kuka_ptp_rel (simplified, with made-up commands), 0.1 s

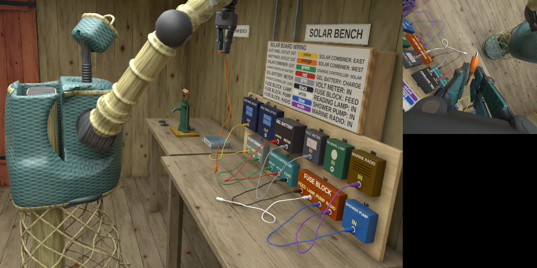R joints 155 35 62 88 140 112 6, 582 -197 670, -7 -7 -99, -66 75 0, 14. Torso joints 654. Base. Camera -96 -1675 726, 36 90 -26, 93 -36 5

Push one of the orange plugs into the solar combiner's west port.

PTP_REL {A1 -1.51, A2 -0.49, A3 0.86, A4 0.42, A5 -0.52, A6 -1.10, A7 -2.93}
GRIP(7.6)
